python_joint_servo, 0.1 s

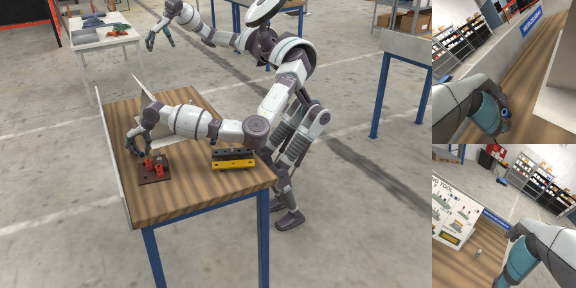R joints 85 77 -16 118 -99 98 -149, 591 -458 337, 0 0 -100, 100 0 0, 119, tips 21 -14 152, 30 130 154, 6 130 155. L joints 95 38 -58 84 66 -66 4, 892 162 31, 0 0 -100, -83 56 0, 29, tips 21 -33 153, 34 -82 154, 9 -83 154. Torso joints 396. Base. Camera 1008 1623 894, -27 -81 -52, -93 36 -8
right.servo_j([1.484, 1.352, -0.277, 2.063, -1.736, 1.703, -2.597])
right.gripper.move(0.119)
right.move_thumb(0.021, -0.014, 0.152)
right.move_index(0.030, 0.130, 0.154)
right.move_middle(0.006, 0.130, 0.155)
left.servo_j([1.660, 0.663, -1.007, 1.465, 1.144, -1.160, 0.075])
left.gripper.move(0.029)
left.move_thumb(0.021, -0.033, 0.153)
left.move_index(0.034, -0.082, 0.154)
left.move_middle(0.009, -0.083, 0.154)
torso.move(0.396)
base.move(0.000, 0.000, 0.000)

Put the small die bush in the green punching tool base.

left.gripper.move(0.022)
left.move_thumb(0.021, -0.038, 0.153)
left.move_index(0.034, -0.078, 0.154)
left.move_middle(0.009, -0.079, 0.154)
